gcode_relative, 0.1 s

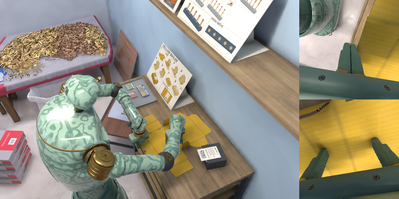R 546 -47 16, 0 14 -99, -100 -1 0, 85. L 337 19 14, -9 0 -100, 100 3 -9, 0. Base. Camera 21 -848 1346, 30 64 -71, 89 -46 -4

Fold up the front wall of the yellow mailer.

T2 G91 G1 X0.0 Y0.2 Z-1.1 A0.0 B0.0 C0.0 S5.0
